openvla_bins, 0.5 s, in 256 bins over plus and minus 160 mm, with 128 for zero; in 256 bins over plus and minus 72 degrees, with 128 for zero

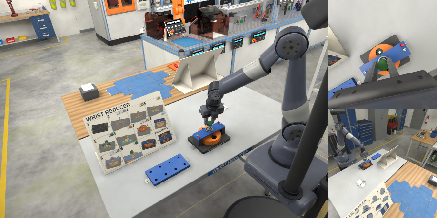R 239 67 1133, 2 67 74, 96 -23 18, 29. Base. Camera 834, -8 -83 -56

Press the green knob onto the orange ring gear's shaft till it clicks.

130 145 139 128 128 128 3 128 128 128
